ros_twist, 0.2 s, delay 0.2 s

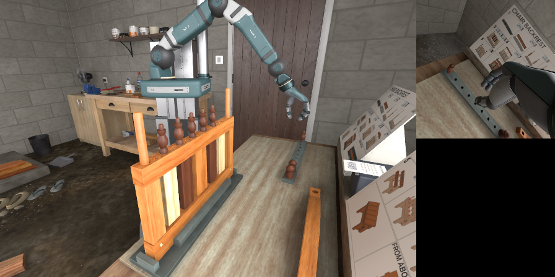R 78 629 965, -3 -7 -100, 9 99 -7, 27, tips 15 26 124, 21 68 125, 4 67 125. Base. Camera 1042 437 1199, -92 -21 -34, -21 98 -2

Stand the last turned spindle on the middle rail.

twist: {linear: {x: -0.194, y: 0.127, z: -0.090}, angular: {x: 0.11, y: -0.02, z: 0.32}}
gripper: {position: 0.027}
thumb: {thumb_x: 0.000, thumb_y: 0.000, thumb_z: 0.000}
index: {index_x: 0.000, index_y: 0.000, index_z: 0.000}
middle: {middle_x: 0.000, middle_y: 0.000, middle_z: 0.000}
cmd_vel: {linear: {x: 0.000, y: 0.000}, angular: {z: 0.00}}
